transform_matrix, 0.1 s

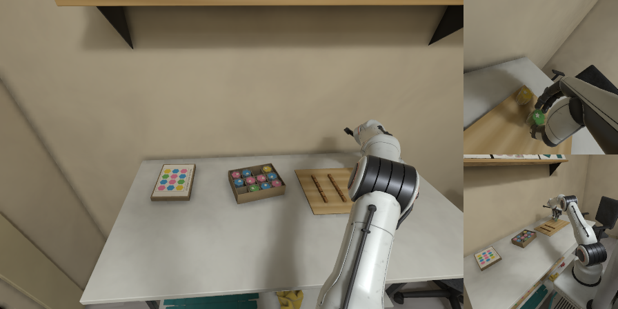R 699 -520 58, 1 -6 -100, 21 -98 6, 38, tips 21 36 176, 33 95 178, 9 96 177, -14 57 91, -30 56 82. Base. Camera 29 150 699, 80 -4 -60, -5 -100 0
matrix: 0.978 0.210 0.006 0.699 0.210 -0.976 -0.063 -0.520 -0.007 0.062 -0.998 0.058; gripper: 0.038; thumb: 0.021 0.036 0.176; index: 0.033 0.095 0.178; middle: 0.009 0.096 0.177; ring: -0.014 0.057 0.091; little: -0.030 0.056 0.082
base: 0.000 0.000 0.000

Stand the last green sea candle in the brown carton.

matrix: 0.978 0.211 0.007 0.699 0.211 -0.976 -0.063 -0.520 -0.007 0.063 -0.998 0.080; gripper: 0.023; thumb: 0.022 0.045 0.174; index: 0.033 0.089 0.177; middle: 0.008 0.093 0.176; ring: -0.014 0.057 0.087; little: -0.029 0.057 0.078
